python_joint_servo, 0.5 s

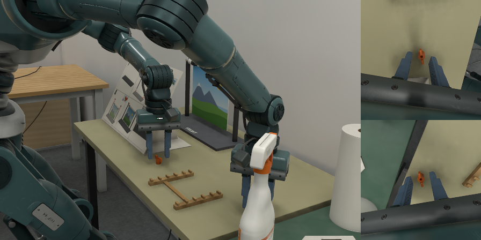R joints 84 74 -123 89 -92 51 -21, 380 -478 26, 0 -1 -100, -61 79 -1, 35. L joints 64 -11 -102 77 -114 78 -14, 319 -144 28, 0 -1 -100, -95 30 0, 35. Torso joints 350. Base. Camera -153 -1073 465, 48 82 -31, 87 -50 2
right.servo_j([1.471, 1.295, -2.148, 1.558, -1.603, 0.899, -0.372])
right.gripper.move(0.035)
left.servo_j([1.114, -0.194, -1.787, 1.342, -1.988, 1.356, -0.249])
left.gripper.move(0.035)
torso.move(0.350)
base.move(0.000, 0.000, 0.000)

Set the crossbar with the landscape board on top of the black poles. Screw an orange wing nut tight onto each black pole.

right.servo_j([1.444, 1.277, -2.151, 1.535, -1.597, 0.869, -0.376])
left.servo_j([1.095, -0.200, -1.803, 1.316, -2.001, 1.335, -0.258])
